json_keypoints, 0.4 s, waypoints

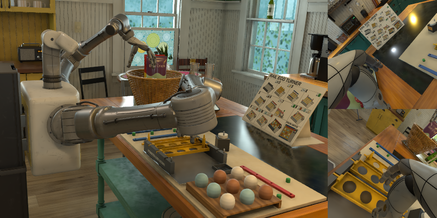R 515 -164 103, 0 0 -100, 0 100 0, 64, tips 12 12 134, 25 90 136, 7 94 135, -11 44 71. L 543 360 296, 0 0 -100, -94 34 0, 104, tips 9 10 133, 25 -112 135, 6 -113 135, -11 -113 131. Base. Camera -146 -1255 561, 44 86 -27, 89 -45 4
{"right": {"points": [514.9, -164.0, 222.7, 514.7, -206.5, 102.9, 514.6, -122.3, 102.6], "thumb": [12.2, 11.6, 133.7], "index": [25.0, 89.9, 135.5], "middle": [6.9, 94.2, 135.2], "ring": [-10.9, 43.6, 71.2]}, "left": {"points": [542.8, 360.4, 415.8, 484.5, 380.9, 295.7, 601.0, 339.1, 295.8], "thumb": [8.8, 10.0, 133.1], "index": [24.9, -112.4, 134.9], "middle": [6.5, -112.6, 135.3], "ring": [-11.3, -113.2, 131.3]}, "base": [0.0, 0.0, 0.000]}

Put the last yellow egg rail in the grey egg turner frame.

{"right": {"points": [516.4, -164.1, 273.3, 515.9, -205.6, 153.4, 515.8, -123.4, 153.1], "thumb": [12.2, 11.3, 133.7], "index": [26.0, 89.9, 135.5], "middle": [6.9, 89.5, 135.2], "ring": [-10.9, 43.8, 71.0]}, "left": {"points": [542.9, 360.3, 415.7, 484.6, 380.8, 295.7, 601.0, 339.0, 295.8]}}
